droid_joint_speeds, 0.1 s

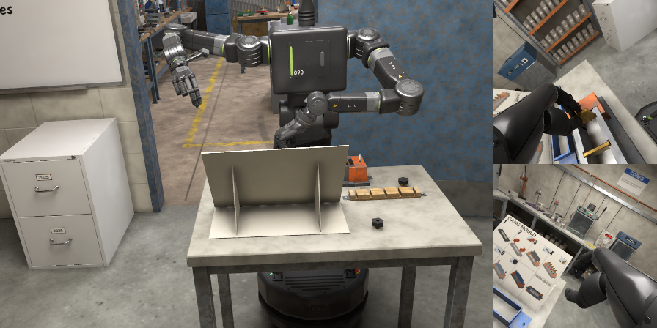R joints 65 116 -65 127 116 -24 -7, 361 -400 346, 37 26 -89, 89 16 42, 27, tips 14 26 125, 23 68 126, 6 67 125, -10 40 66, -21 39 59. L joints 64 18 -88 110 66 -53 2, 289 -112 113, -4 -4 -100, -1 100 -4, 1, tips 15 -40 125, 24 -56 126, 6 -56 125, -10 -43 56, -22 -41 51. Torso joints 375. Base. Camera 1844 -164 765, -91 -5 -40, -3 100 -7

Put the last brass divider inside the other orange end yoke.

[0.00, 0.00, 0.00, 0.00, 0.00, 0.00, 0.00, 0.72, 0.000, 0.000, 0.000, 0.000, 0.000, 0.000, 0.000, 0.000, 0.000, 0.000, 0.000, 0.000, 0.000, 0.000, 0.000, -0.02, 0.01, -0.02, 0.06, -0.15, 0.01, 0.07, 1.00, 0.000, 0.000, 0.000, 0.000, 0.000, 0.000, 0.000, 0.000, 0.000, 0.000, 0.000, 0.000, 0.000, 0.000, 0.000, 0.000, 0.000, 0.000, 0.00]
